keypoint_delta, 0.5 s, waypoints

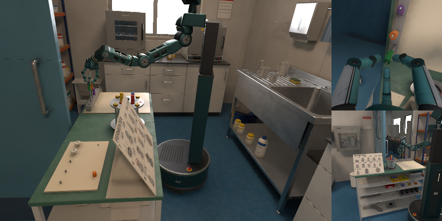R -504 461 1386, -25 96 -9, 93 22 -28, 32, tips 0 -25 152, 21 12 152, -21 12 152. Base. Camera 655, 2 43 90, 100 -5 0

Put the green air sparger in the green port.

R500514500504500498495498501t500503500i497498500m502498500
